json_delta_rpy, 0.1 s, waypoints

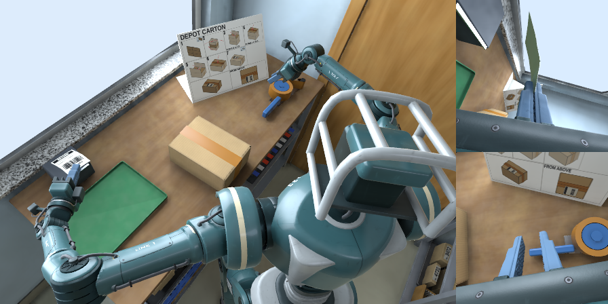R 696 -85 212, 37 42 -83, 75 -66 -1, 24. L 367 635 197, 98 -15 -14, 14 -1 99, 0. Base. Camera -183 331 1038, 54 -17 -82, -18 -98 9

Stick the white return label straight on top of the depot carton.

{"right": {"position": {"x": -0.1, "y": -0.2, "z": 0.2}, "rotation": {"roll": 0.0, "pitch": 0.0, "yaw": 0.1}}, "left": {"position": {"x": -3.2, "y": -3.1, "z": 29.0}, "rotation": {"roll": 0.1, "pitch": 0.4, "yaw": -0.1}}, "base": {"forward": 0.4, "left": -0.3, "turn_left": 0.0}}
